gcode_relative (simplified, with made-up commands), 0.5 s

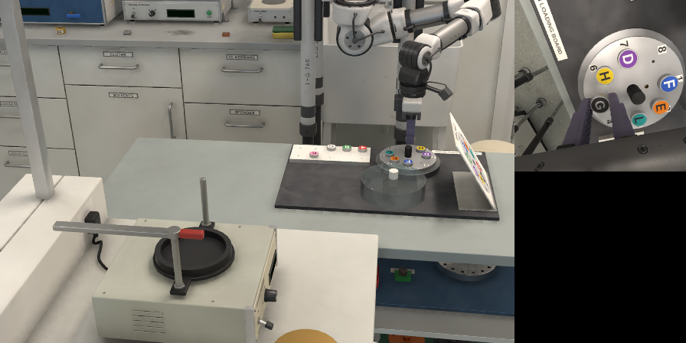R 565 166 72, -1 1 -100, 100 -4 -1, 23. Camera 2354 98 909, -87 -17 -47, -17 98 -4

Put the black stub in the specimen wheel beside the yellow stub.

G91 G1 X0.4 Y-5.8 Z-11.8 A0.0 B0.0 C0.0 S0.4
